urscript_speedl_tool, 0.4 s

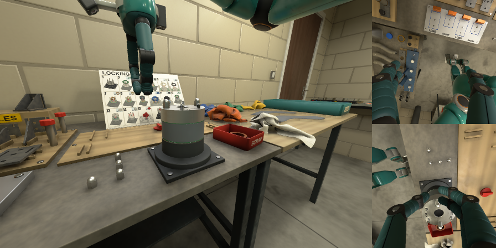R -79 -9 247, 0 100 1, -44 -1 90, 17, tips 0 -18 145, 12 17 147, -12 16 146. L -460 -246 -171, 0 100 0, 77 0 64, 126, tips 0 75 145, 12 -74 147, -12 -74 147. Base. Head -40 15. Camera 1017, 0 26 97, 100 0 0

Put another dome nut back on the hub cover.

speedl(in_tool([0.123, -0.009, 0.097, 0.00, 0.00, -1.81]), a=5) # right
rq_move(220) # right
set_thumb([0.000, 0.000, 0.000]) # right
set_index([0.000, 0.000, 0.000]) # right
set_middle([0.000, 0.000, 0.000]) # right
speedl(in_tool([0.000, 0.000, 0.000, 0.00, 0.00, 0.00]), a=5) # left
rq_move(0) # left
set_thumb([0.000, 0.000, 0.000]) # left
set_index([0.000, 0.000, 0.000]) # left
set_middle([0.000, 0.000, 0.000]) # left
set_base([0.000, 0.000, 0.000])
set_head([0.00, 0.00])
